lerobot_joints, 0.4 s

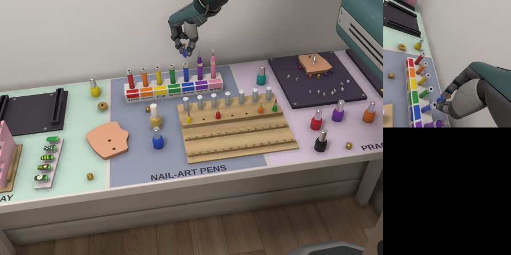R joints -42 60 103 -19 0, 470 394 132, 0 0 -100, 74 67 0, 0, tips 15 38 124, 16 57 125, 7 45 63. Torso joints 825. Base. Camera -391 500 674, 72 -9 -68, -17 -98 -5
{"j1.pos": -42.3, "j2.pos": 59.8, "j3.pos": 102.6, "j4.pos": -19.4, "j5.pos": 0.1, "grip.pos": 0, "thumb_x.pos": 15.0, "thumb_y.pos": 37.5, "thumb_z.pos": 123.8, "index_x.pos": 16.2, "index_y.pos": 57.3, "index_z.pos": 125.0, "middle_x.pos": 6.7, "middle_y.pos": 44.9, "middle_z.pos": 63.3, "t1.pos": 825.4, "forward.pos": 0.0, "left.pos": 0.0, "turn_left.pos": 0.0}

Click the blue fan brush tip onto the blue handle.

{"j1.pos": -41.6, "j2.pos": 60.3, "j3.pos": 101.3, "j4.pos": -18.5, "j5.pos": 0.1, "grip.pos": 0, "thumb_x.pos": 16.1, "thumb_y.pos": 48.2, "thumb_z.pos": 119.9, "index_x.pos": 17.7, "index_y.pos": 47.7, "index_z.pos": 121.6, "middle_x.pos": 6.6, "middle_y.pos": 44.7, "middle_z.pos": 63.2, "t1.pos": 825.4, "forward.pos": 0.0, "left.pos": 0.0, "turn_left.pos": 0.0}
